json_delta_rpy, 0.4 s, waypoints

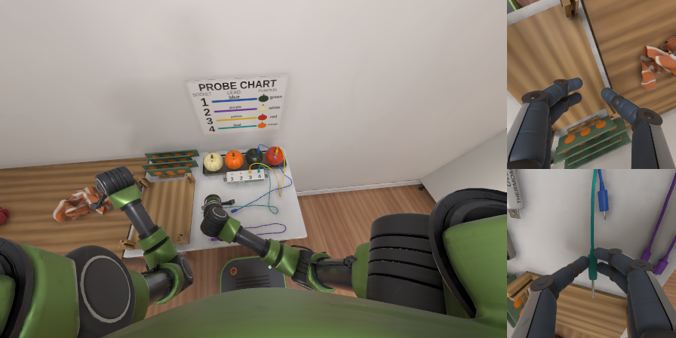R 385 139 935, 22 8 -97, -95 -20 -23, 6, tips 0 -11 145, 12 12 146, -12 13 146. L 419 493 1044, 0 20 -98, 45 88 18, 26, tips 0 22 145, 12 -21 147, -12 -21 147. Base. Camera 101 -5 1701, 54 -5 -84, -10 -100 0

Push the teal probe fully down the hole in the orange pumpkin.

{"right": {"position": {"x": 79.0, "y": -21.0, "z": 68.4}, "rotation": {"roll": -20.3, "pitch": -22.8, "yaw": 14.6}, "grip": 0.00, "thumb": {"thumb_x": 0.0, "thumb_y": 14.0, "thumb_z": -7.0}, "index": {"index_x": 0.0, "index_y": -12.1, "index_z": -5.1}, "middle": {"middle_x": 0.0, "middle_y": -12.1, "middle_z": -5.0}}, "left": {"position": {"x": 0.2, "y": 0.2, "z": -0.3}, "thumb": {"thumb_x": 0.0, "thumb_y": -0.5, "thumb_z": 0.8}, "index": {"index_x": 0.0, "index_y": -0.3, "index_z": 0.1}, "middle": {"middle_x": 0.0, "middle_y": -0.3, "middle_z": 0.1}}}
